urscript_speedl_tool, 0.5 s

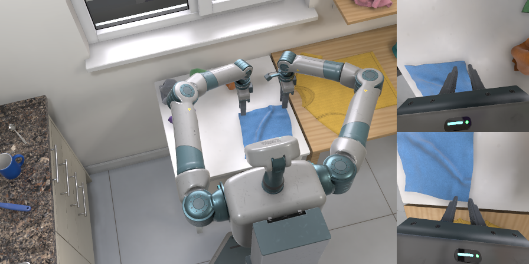R 259 1709 1191, 1 99 -11, -10 11 99, 33. L 67 1708 1161, 1 99 -11, -10 11 99, 33. Base. Camera 2536, -7 85 52, 100 8 0

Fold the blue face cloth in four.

speedl(in_tool([0.005, 0.008, 0.048, 0.00, -0.01, -0.07]), a=5) # right
rq_move(190) # right
speedl(in_tool([0.002, -0.004, 0.050, 0.00, 0.00, -0.06]), a=5) # left
rq_move(189) # left
set_base([0.000, 0.000, 0.000])
